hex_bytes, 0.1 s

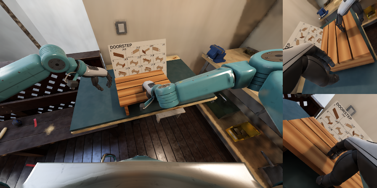R 32 419 327, -4 98 21, -29 -21 93, 62, tips 15 8 125, 21 86 126, 4 85 126. L -190 362 335, 0 100 0, -74 0 -67, 22, tips 15 -28 124, 21 -65 125, 4 -65 125. Base. Head 0 52. Camera 579, 0 78 62, 100 0 0

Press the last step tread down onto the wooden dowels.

8008027F580080080059D8008008008008008008008008008547DC80D800800800C5F800800800800800800800800800800800800800800
